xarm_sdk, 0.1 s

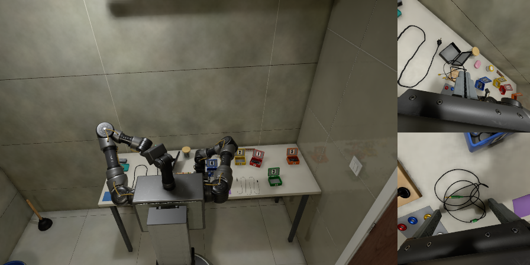R 475 -164 823, -1 0 -100, -16 -99 0, 110. L 502 116 1138, 67 -21 -71, 18 -88 43, 2. Base. Camera -799 -166 2318, 79 0 -61, -3 -100 -4
right.set_servo_cartesian([475.0, -163.7, 822.8, -179.9, 0.4, -9.0])
right.set_gripper_position(850)
left.set_servo_cartesian([501.7, 116.1, 1137.5, 148.6, -33.9, 30.6])
left.set_gripper_position(17)
base.move(0.0, 0.0, 0.0)

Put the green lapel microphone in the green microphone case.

right.set_servo_cartesian([475.3, -165.0, 817.4, -179.9, 0.3, -9.0])
left.set_servo_cartesian([501.4, 116.1, 1138.0, 148.5, -33.9, 30.6])
left.set_gripper_position(28)
